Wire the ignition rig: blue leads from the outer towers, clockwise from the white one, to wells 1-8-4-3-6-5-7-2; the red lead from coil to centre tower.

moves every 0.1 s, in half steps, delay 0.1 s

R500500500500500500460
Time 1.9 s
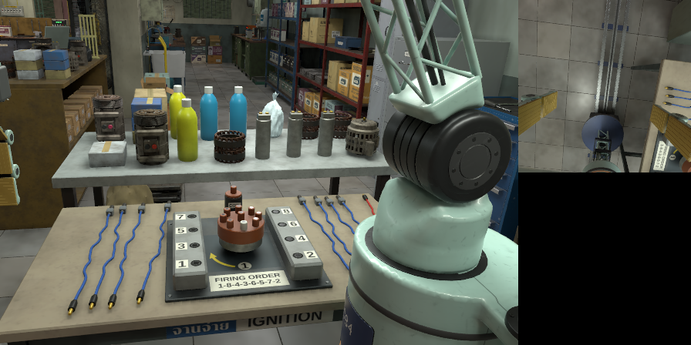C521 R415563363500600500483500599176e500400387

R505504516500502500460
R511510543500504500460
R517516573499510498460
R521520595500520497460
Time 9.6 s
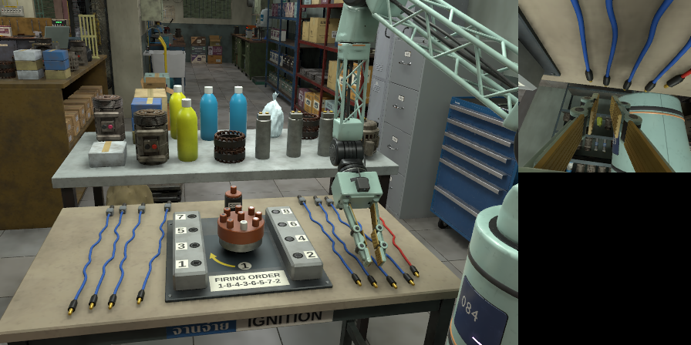C521 R578642489511557419599500514025e571476553

hold
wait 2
R500514500499498498500
R498530501497496500500
R497540500
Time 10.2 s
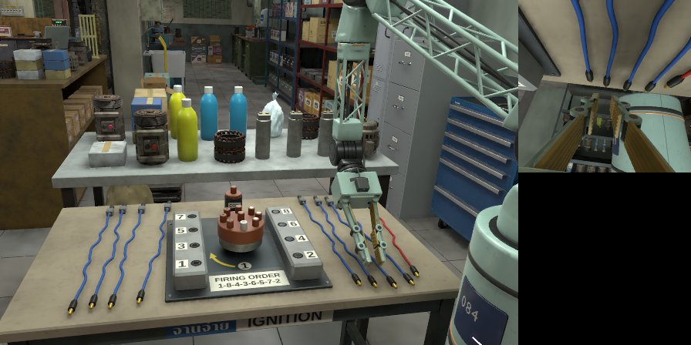C521 R578643489512557419599500514025e570477553

R499540498
R500534500
R500528500
R500514500
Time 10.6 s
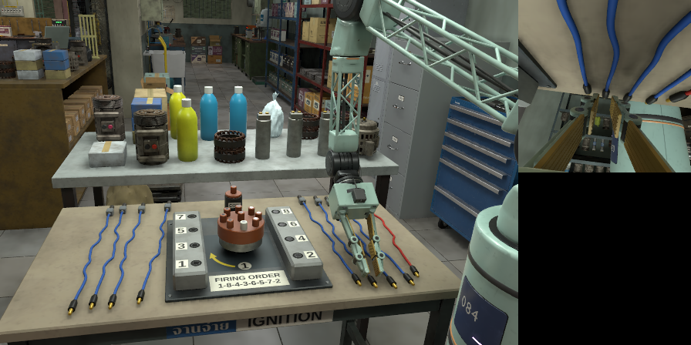C521 R578651489513556418599500516025e568486556

hold
R500500500
R502500499500498500475
hold
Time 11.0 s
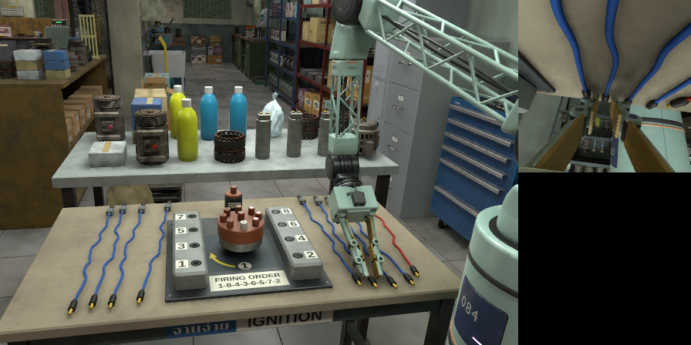C521 R578653489513556418599500515025e568487557

hold
hold
hold
hold
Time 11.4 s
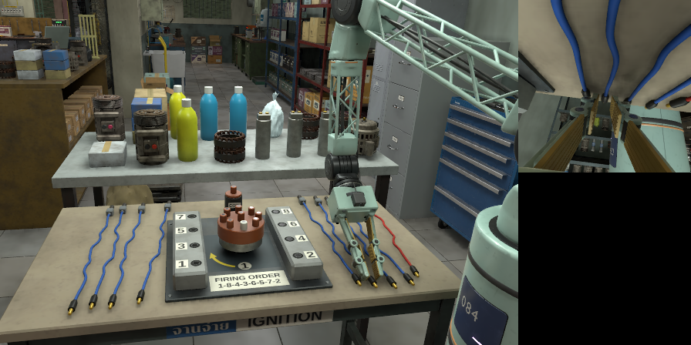C521 R578653489513556418599500516025e567488557

hold
hold
hold
hold
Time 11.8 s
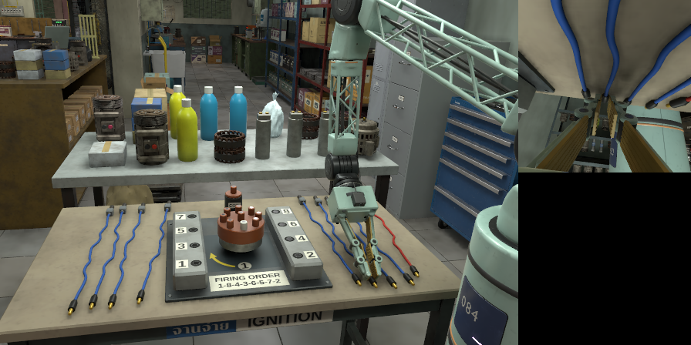C521 R578653489513556418599500516014e567488557

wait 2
R498474501
R497444500503502500500
R488416494508504501500
R475404491511506501500
